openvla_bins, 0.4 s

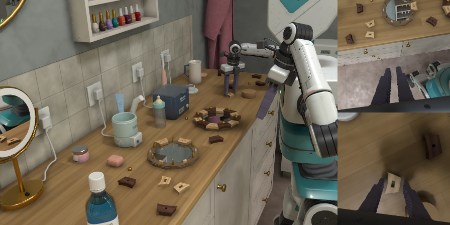R 343 -117 1988, -1 87 50, 89 -23 40, 46. L 287 2 1095, -24 82 52, 48 -37 80, 14. Base. Camera 715, -5 -92 -39

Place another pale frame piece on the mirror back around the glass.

129 136 131 128 128 128 77 128 128 128 128 128 128 28 128 128 128
